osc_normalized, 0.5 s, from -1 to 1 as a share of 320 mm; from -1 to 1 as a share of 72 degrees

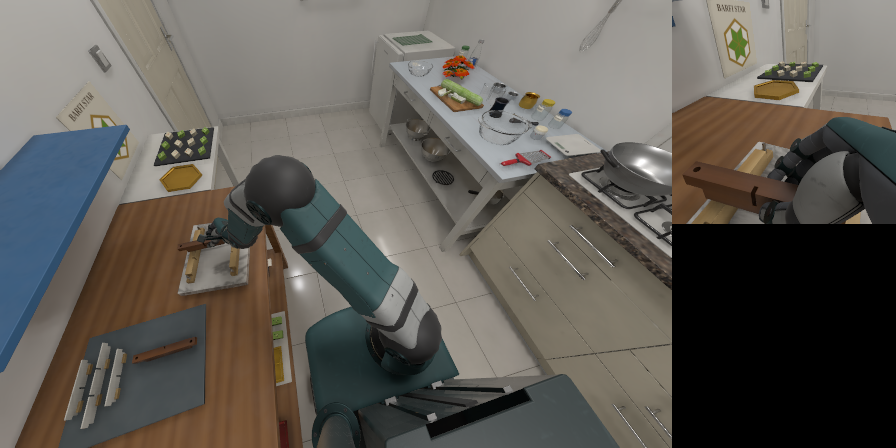R 510 471 94, -1 69 -73, 100 0 -1, 16, tips 15 31 124, 24 62 125, 6 62 125. Base. Camera 11 155 753, 56 -15 -81, -25 -97 0

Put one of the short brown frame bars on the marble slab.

[0.260, -0.064, -0.047, -0.002, -0.004, -0.080, 0.98, 0.000, 0.000, 0.000, 0.000, 0.000, 0.000, 0.000, 0.000, 0.000, 0.000, 0.000, 0.000]
